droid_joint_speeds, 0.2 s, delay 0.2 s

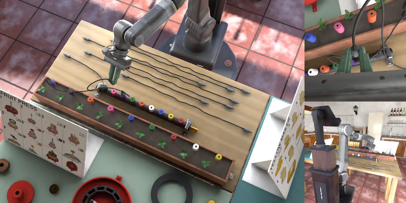R joints 25 16 80 21 44 -17, 571 -245 169, 69 -5 -72, -24 -96 -16, 14. Torso joints 216. Base. Camera 1107 189 1519, -34 -16 -92, -36 93 -3

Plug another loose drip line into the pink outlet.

[0.13, 0.07, 0.20, 0.85, -0.33, -1.28, 1.00, 0.000, 0.000, 0.000, 0.00]
